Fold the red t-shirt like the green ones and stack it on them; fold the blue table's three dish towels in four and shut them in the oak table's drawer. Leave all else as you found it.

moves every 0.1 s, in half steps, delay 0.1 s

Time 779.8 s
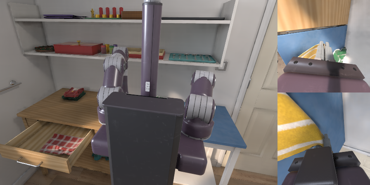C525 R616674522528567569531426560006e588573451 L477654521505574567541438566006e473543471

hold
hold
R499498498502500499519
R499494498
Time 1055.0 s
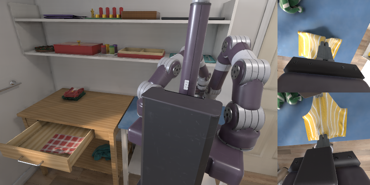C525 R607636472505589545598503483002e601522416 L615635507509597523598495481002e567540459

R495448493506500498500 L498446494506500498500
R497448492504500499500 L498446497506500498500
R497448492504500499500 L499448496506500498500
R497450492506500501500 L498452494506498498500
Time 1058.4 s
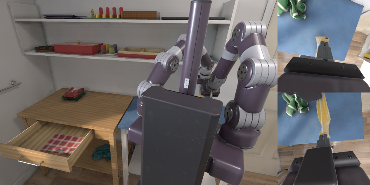C525 R606615469506585552598504483002e598509398 L615614504512595529598494481002e560524451

B481520500
B475527501
B470533501
B466537501
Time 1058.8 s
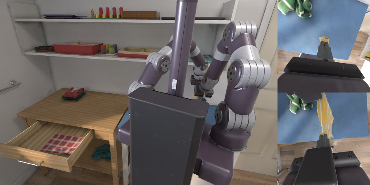C525 R593615467506585553599504483002e587509396 L601614501512595530598494481002e549523449

B462541501
B458546502
B455548502
B453550501
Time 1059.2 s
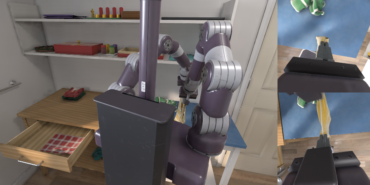C525 R568615462506585553599504484002e563509391 L576614496512595530598494481002e526524444

B452552501
B452552502
B453550502
B456548501
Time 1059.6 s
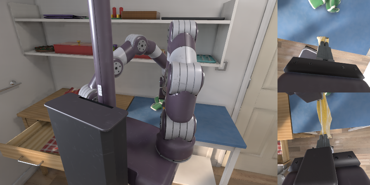C525 R537615455506585553599503484002e534509384 L545613490512595530598493482002e496524437

B459546501
B461542501
B465537501
B470533501
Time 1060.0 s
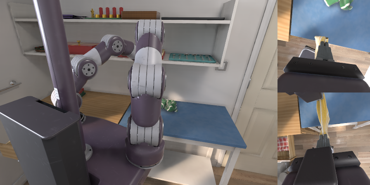C525 R512615450506585553599503484002e508509379 L520614484512595530598493482002e469524432

B476527501
B481520501
B487514501
B493507500
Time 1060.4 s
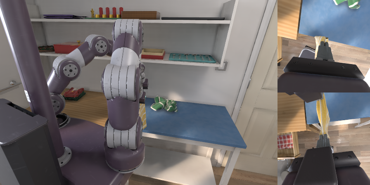C525 R498615447506585553599503485002e492509375 L506613481512595530598493482002e453524428

B498504500
B499507501
B497513501
B495520502
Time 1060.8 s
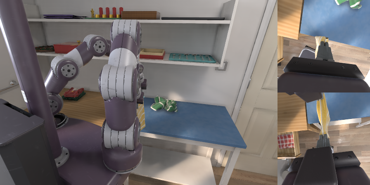C525 R495615447505585553599504485002e488509375 L503614481511595530598494483002e449524428

L488496501502500499500 B493528503
B492534503
L495500503 B490540503
B489545504
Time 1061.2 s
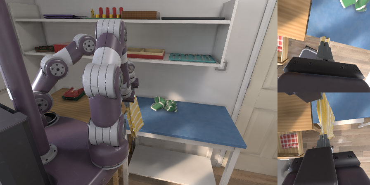C525 R481615451505585553599503486002e477509379 L488613485511595530598494483002e437524431

B488550505
B487555506
B485559506
B484563506
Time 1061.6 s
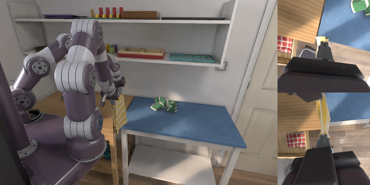C525 R457615458504585553599504487002e455509385 L464614493511595530599494485002e415524437

B484566506
B484568506
B483570507
B483570507
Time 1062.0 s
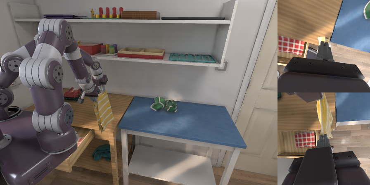C525 R431615465503585553599503489002e426509393 L437613500510595530599494486002e386524444

B483571507
B483570507
B483569507
B483567506
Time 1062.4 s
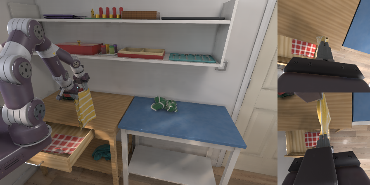C525 R394615474502585553600503491002e395509402 L399614510510595531599494489002e354524452

B484565506
B485561506
B486557506
B487552505
